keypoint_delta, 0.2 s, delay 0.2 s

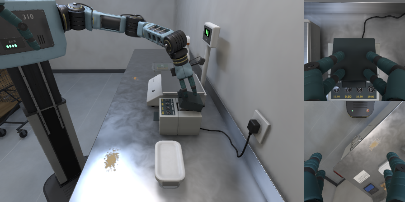R -341 92 382, 0 100 0, 73 0 69, 112, tips 19 -66 131, 19 66 131, -19 66 131, -19 -66 131. L 159 349 647, 34 94 -1, -3 0 -100, 38, tips 19 29 131, 19 -25 131, -19 -26 130, -19 26 130. Camera 1440, -1 52 85, 100 1 0

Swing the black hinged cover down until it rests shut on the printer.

R500500500501500500501500500 L493522500480506488481506512t500504501i500492501m500493501r500507501
